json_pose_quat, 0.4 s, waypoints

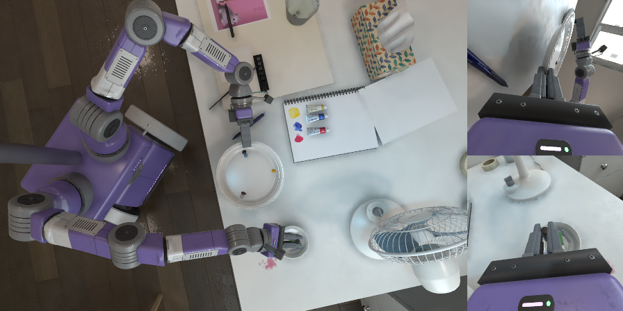R 751 184 817, 79 37 -49, 43 -90 -1, 13. L 445 362 813, 59 -71 -39, 27 -28 92, 7. Camera 463 262 1825, -3 4 -100, 84 54 0
{"right": {"position": [0.751, 0.184, 0.817], "rotation": [0.113, -0.841, -0.187, -0.495], "gripper": 0.013}, "left": {"position": [0.445, 0.362, 0.813], "rotation": [0.522, 0.780, 0.293, 0.182], "gripper": 0.007}}

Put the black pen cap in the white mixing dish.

{"right": {"position": [0.751, 0.184, 0.795], "gripper": 0.000}, "left": {"gripper": 0.000}}
